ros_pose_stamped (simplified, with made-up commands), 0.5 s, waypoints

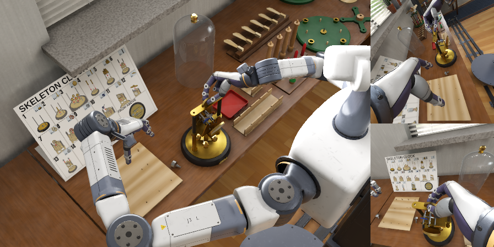R 486 9 279, 11 69 -71, 98 -18 -1, 2, tips 15 38 123, 23 54 124, 7 56 125, -10 43 56, -22 42 51. L 504 293 285, -17 -5 -98, -26 96 0, 96, tips 15 11 123, 23 -103 125, 6 -106 125, -10 -41 66, -21 -39 60. Base. Camera -87 645 1322, 43 -40 -81, -70 -71 -2
right_pose: {position: {x: 0.4859, y: 0.0092, z: 0.2785}, orientation: {x: -0.711, y: -0.592, z: -0.287, w: 0.249}}
right_gripper: {position: 0.0016}
right_thumb: {thumb_x: 0.0150, thumb_y: 0.0384, thumb_z: 0.1234}
right_index: {index_x: 0.0233, index_y: 0.0542, index_z: 0.1244}
right_middle: {middle_x: 0.0066, middle_y: 0.0557, middle_z: 0.1248}
right_ring: {ring_x: -0.0098, ring_y: 0.0428, ring_z: 0.0557}
right_little: {little_x: -0.0217, little_y: 0.0415, little_z: 0.0509}
left_pose: {position: {x: 0.5041, y: 0.2926, z: 0.2851}, orientation: {x: 0.133, y: -0.987, z: 0.011, w: 0.087}}
left_gripper: {position: 0.0960}
left_thumb: {thumb_x: 0.0152, thumb_y: 0.0112, thumb_z: 0.1230}
left_index: {index_x: 0.0234, index_y: -0.1033, index_z: 0.1251}
left_middle: {middle_x: 0.0062, middle_y: -0.1056, middle_z: 0.1250}
left_ring: {ring_x: -0.0099, ring_y: -0.0407, ring_z: 0.0662}
left_little: {little_x: -0.0210, little_y: -0.0394, little_z: 0.0597}
base: {forward: 0.0000, left: 0.0000, turn_left: 0.000}

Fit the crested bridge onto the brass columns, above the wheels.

right_pose: {position: {x: 0.4859, y: 0.0092, z: 0.2725}, orientation: {x: -0.711, y: -0.592, z: -0.287, w: 0.249}}
right_gripper: {position: 0.0000}
right_thumb: {thumb_x: 0.0166, thumb_y: 0.0493, thumb_z: 0.1192}
right_index: {index_x: 0.0220, index_y: 0.0477, index_z: 0.1218}
right_middle: {middle_x: 0.0061, middle_y: 0.0511, middle_z: 0.1229}
right_ring: {ring_x: -0.0099, ring_y: 0.0430, ring_z: 0.0554}
right_little: {little_x: -0.0210, little_y: 0.0407, little_z: 0.0518}
left_pose: {position: {x: 0.5046, y: 0.2922, z: 0.2851}, orientation: {x: 0.133, y: -0.987, z: 0.011, w: 0.087}}
left_thumb: {thumb_x: 0.0155, thumb_y: 0.0123, thumb_z: 0.1226}
left_index: {index_x: 0.0231, index_y: -0.1056, index_z: 0.1243}
left_middle: {middle_x: 0.0062, middle_y: -0.1071, middle_z: 0.1253}
left_ring: {ring_x: -0.0100, ring_y: -0.0409, ring_z: 0.0652}
left_little: {little_x: -0.0212, little_y: -0.0393, little_z: 0.0594}
base: {forward: 0.0000, left: 0.0004, turn_left: 0.000}
